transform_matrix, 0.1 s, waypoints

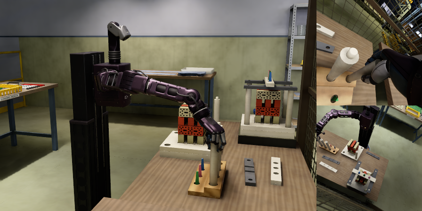R 638 -450 185, 0 0 -100, 91 -42 0, 27, tips 12 18 104, 20 57 106, 5 58 105, -9 34 55, -18 32 50. Base. Camera 750 -1594 586, -27 94 -21, 96 28 0
matrix: 0.419 0.908 -0.002 0.638 0.908 -0.419 0.000 -0.450 -0.001 -0.001 -1.000 0.185; gripper: 0.027; thumb: 0.012 0.018 0.104; index: 0.020 0.057 0.106; middle: 0.005 0.058 0.105; ring: -0.009 0.034 0.055; little: -0.018 0.032 0.050
base: 0.000 0.000 0.000

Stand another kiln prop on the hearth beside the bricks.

matrix: 0.416 0.909 -0.006 0.638 0.909 -0.416 -0.005 -0.450 -0.007 -0.003 -1.000 0.186; gripper: 0.011; thumb: 0.012 0.017 0.104; index: 0.019 0.055 0.106; middle: 0.005 0.053 0.105
base: 0.000 -0.001 0.000
